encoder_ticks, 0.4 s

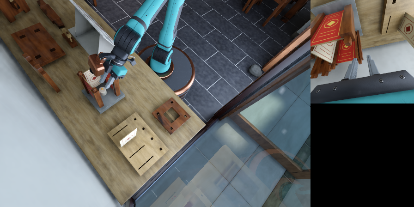R joints -42 -9 105 -16 50 26, 558 388 235, 55 21 -81, -38 93 -1, 28. Camera 561 812 919, -25 -35 -90, -93 34 12
1567,1949,3245,1869,2622,2349,28

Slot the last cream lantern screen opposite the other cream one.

1444,2015,3191,1788,2654,2501,28
